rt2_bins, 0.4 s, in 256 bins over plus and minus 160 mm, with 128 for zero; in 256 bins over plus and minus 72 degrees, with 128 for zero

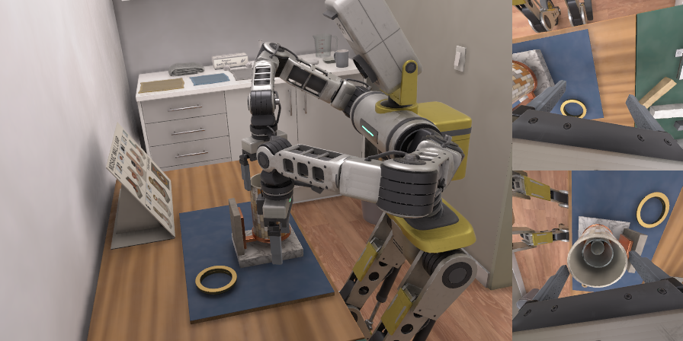R 376 -28 1026, 0 0 -100, 92 38 0, 110. L 390 213 985, 0 0 -100, 34 94 0, 110. Base. Camera 531 1052 1551, -11 -90 -42, -99 15 -8

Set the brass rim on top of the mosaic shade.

0 145 85 149 127 128 153 0 182 87 97 128 128 140 0 128 128 128
